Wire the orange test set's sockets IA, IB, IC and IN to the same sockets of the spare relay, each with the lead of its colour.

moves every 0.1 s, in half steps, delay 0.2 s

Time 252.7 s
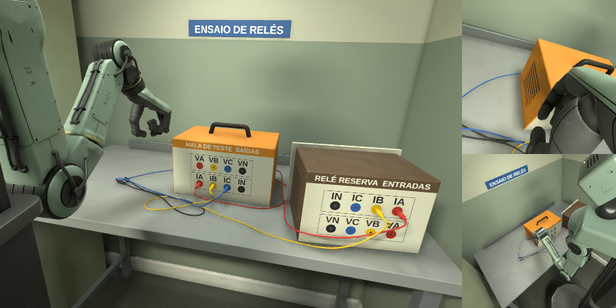C518 R436552452489599504563503578004t522539629i524573631m508552590r486549580e419553362

R502550596497468486500
R512554593499468488500
R519558587499470490500
R525562583499472490500
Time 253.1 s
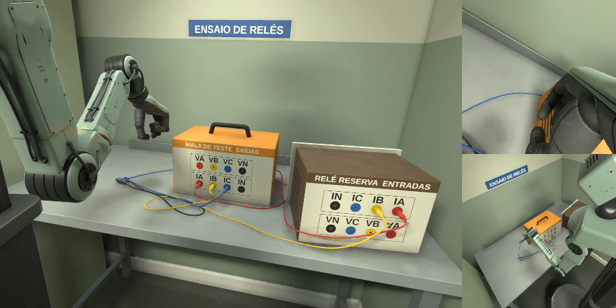C518 R434560470500600500542501591004t522539629i524574631m508552590r486549580e419551370

R527564581499474490500
R531566580500474492500
R533566578502472492500
R535564576502474492500
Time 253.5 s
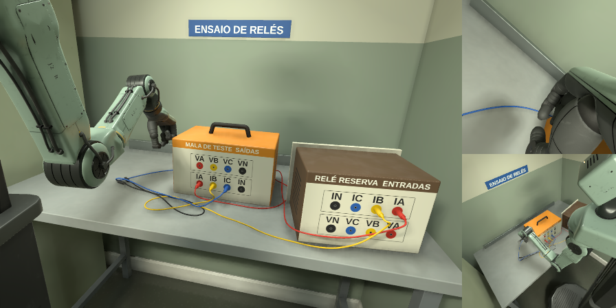C518 R439573488508600497521501598004t522539629i524574631m508552590r486549580e422548380

R534556566502478492500
R529548554504482494500
R524536541504486494500
R518526527502490496500
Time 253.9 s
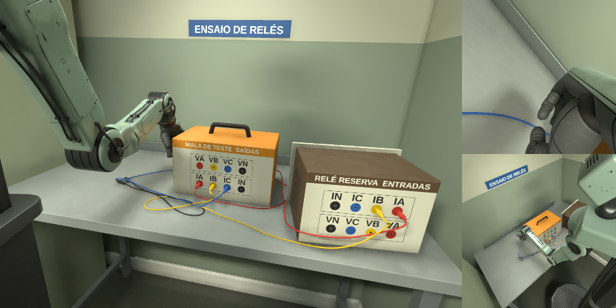C518 R446587505514599498502501600004t522539629i524574631m508552590r486549580e426543392

R511512513
R504504504
hold
hold
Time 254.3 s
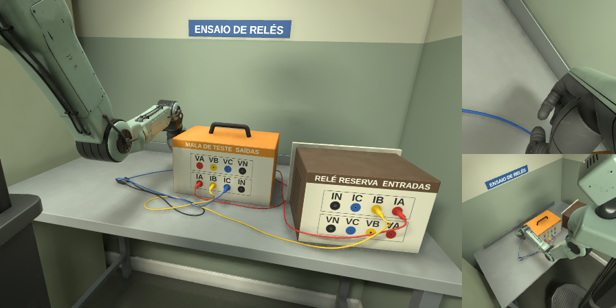C518 R450593511517598500494501600004t522539629i524574631m508552590r486549580e428540397

R480516495502486500500
R457530491502472500500
R449536489500466500500
R453534489500468500500
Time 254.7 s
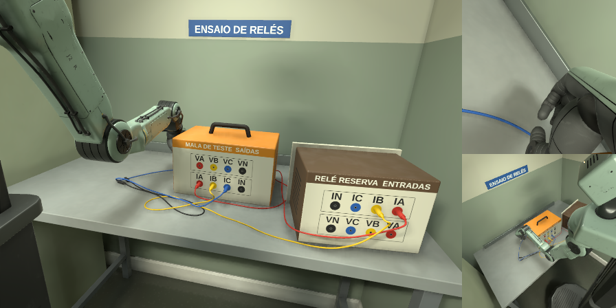C518 R449594511517598502490500600004t522539629i524574631m508552590r486549580e428541396

R472532494500480502500
R490528499
R500522500
R502516500
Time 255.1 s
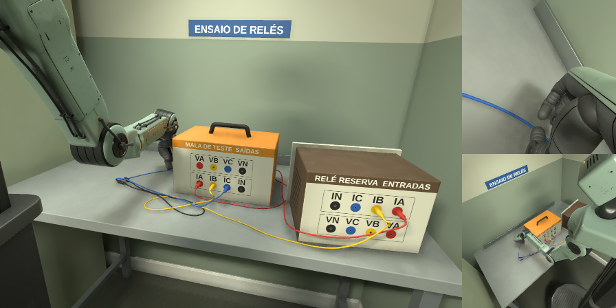C518 R439601509517598505469500595004t522539629i524574631m508552590r486549580e427542394

hold
R500508498
hold
hold
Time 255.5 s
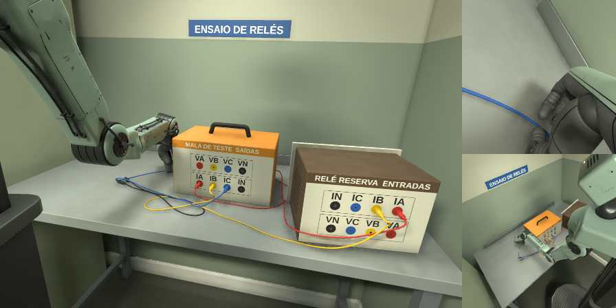C518 R439604509516599506469499595004t522539628i524573630m508552590r486549580e427542395

Rt500504500i500498501
Rt500506500i500496501
hold
Ri500496501
Rt500502500i500497501
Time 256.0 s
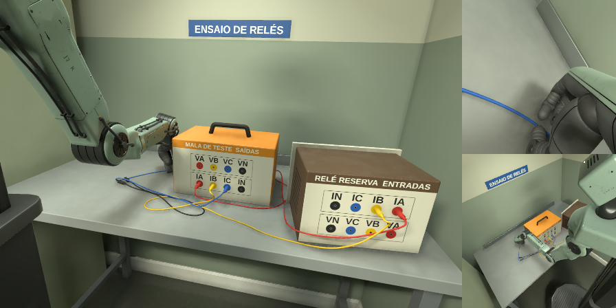C518 R439604509516599506469499595000t522542628i524571629m508552590r486549580e427542395

Rt500502500i500497501
Rt500503500i500497501
Rt500503500i500497501
Rt500504500i500497501
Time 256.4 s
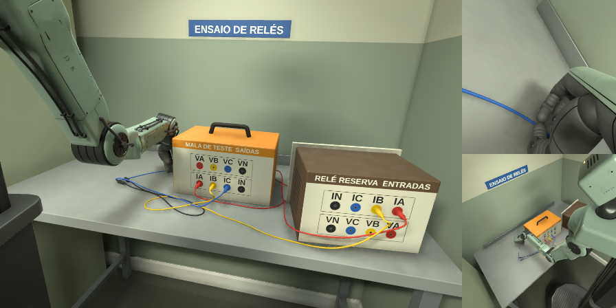C518 R439604509516599506469499595000t522546628i525567629m508552590r486549580e427542395

Ri500497501
Rt500504500i500496501
Rt500505500
Rt501504497i501496498m500500499
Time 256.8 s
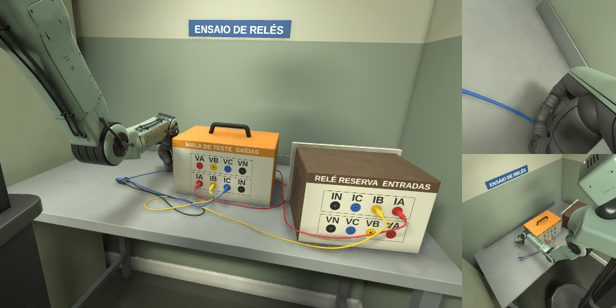C518 R439604509516599506469499595000t522548629i525565630m508552590r486549580e427542395

Rt502513492i502488493m500500497r500500497
Rt503521486i504481487m500500496r500500496
Rt503523485i503480486m500500496
R498506496i499481487m500500496r500500497
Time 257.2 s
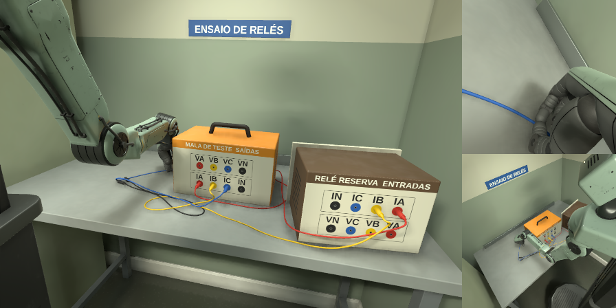C518 R439604510516599506469499595000t525549629i529564630m508552588r486549578e427541395

R502496498m500500496r500500497
R502482500i504480487m500500496r500500497
R502468500m500500496r500501497
R488470503t503519488i503483489m500500496r500501497
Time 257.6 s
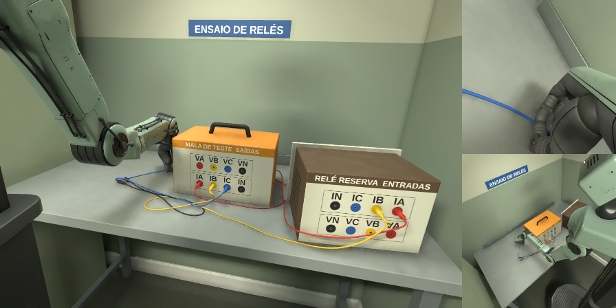C518 R439604509516599506469500595000t522549630i525564631m508552583r486549574e427542395

R465482510t502515491i502487492m500500496r500501497
R441490520500502500500t502512493i502490494m500500497r500501497
R421492527498502502500m500501497r500501497
R411492527498502504500
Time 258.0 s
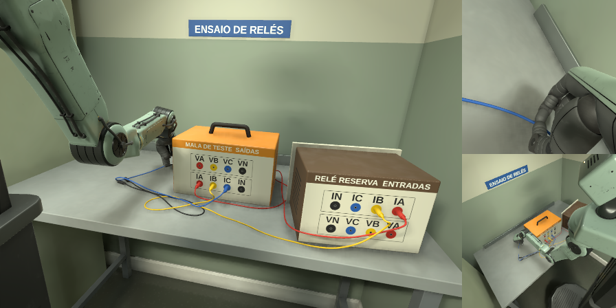C518 R436598510516599506469500595000t523549630i526564631m508552578r486550571e426542395

R409492521m500502499r500501498
R409490515500502504500m500501500
R407492512t501513492i501489493
R406494506500500504500
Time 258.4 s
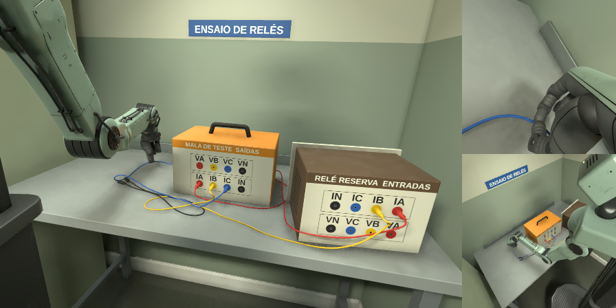C518 R415596516514599504471500596000t523549630i527564631m508554575r486551567e418539401

R406494498500500504500t500512493i500490494
R407496488498502504500
R409496479498502504500i496491494
R412496469500502504500t499514491i498488493
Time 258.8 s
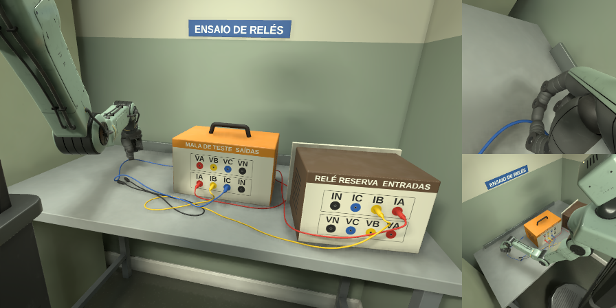C518 R396595517512599504471500596000t526549630i531563631m508554575r486551567e412538402

R417498459500500504500t500516490i499486491
R425500446498500504500t503518488i504484489
R434500436498502504500t503520487i504482488
R444500427498502504500t504522485i505480486
